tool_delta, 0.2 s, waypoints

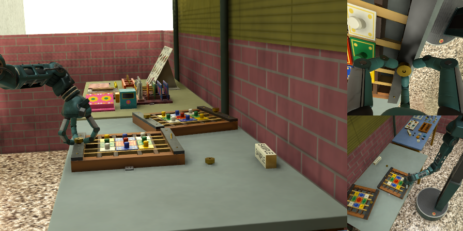R -328 391 1603, 0 100 0, -99 0 12, 36, tips 0 -26 137, 23 13 136, -23 13 136. Base. Camera 438, -1 19 98, 100 3 0

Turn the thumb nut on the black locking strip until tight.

R501499500501500451490t500502500i497499500m503498500 B500500500
